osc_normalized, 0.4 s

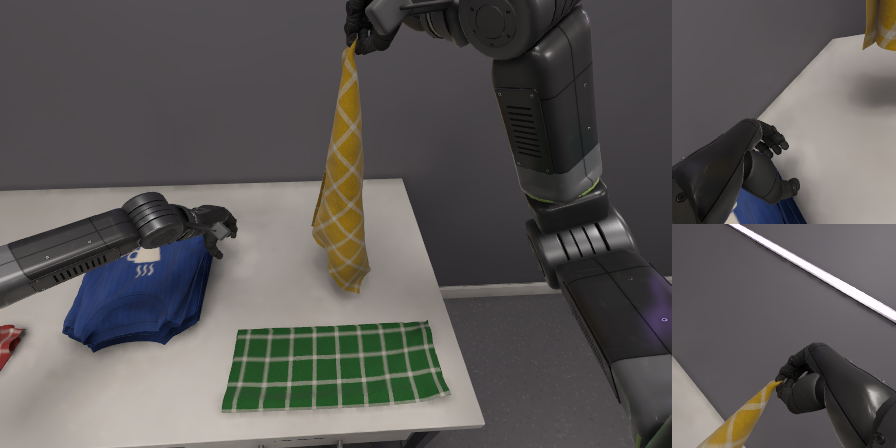R 533 -58 1363, 58 27 -77, 69 33 64, 0, tips 15 45 121, 21 57 125, 4 55 123, -13 53 122, -27 55 109. L 558 227 952, 8 -2 -100, -96 26 -9, 45, tips 15 -17 124, 21 -77 126, 4 -77 126, -12 -77 122, -28 -79 109. Base. Head -3 45. Camera 75 -3 1484, 71 -4 -71, -5 -100 0

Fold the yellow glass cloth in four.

[0.000, 0.000, 0.000, 0.000, 0.000, 0.000, 1.00, 0.000, 0.000, 0.000, 0.000, 0.000, 0.000, 0.000, 0.000, 0.000, 0.000, 0.000, 0.000, 0.000, 0.000, 0.000, 0.000, 0.000, 0.000, 0.000, 0.000, 0.000, 0.05, 0.000, 0.000, 0.000, 0.000, 0.000, 0.000, 0.000, 0.000, 0.000, 0.000, 0.000, 0.000, 0.000, 0.000, 0.000, 0.000, 0.000, 0.000, 0.000, 0.000]
